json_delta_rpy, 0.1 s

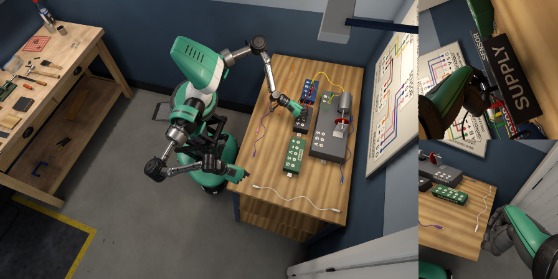R 413 -394 231, 0 35 -94, 100 -8 -3, 10, tips 18 29 107, 17 65 108, 6 44 74, -10 40 66, -22 39 59. L 670 149 80, 80 48 -36, -52 85 -2, 0, tips 11 -36 105, 20 -54 108, 7 -45 63, -10 -43 56, -22 -42 51. Base. Camera 558 -828 1347, -26 43 -86, 93 34 -11

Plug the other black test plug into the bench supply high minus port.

{"left": {"position": {"x": 0.3, "y": -0.3, "z": 4.5}, "grip": 0.01}}
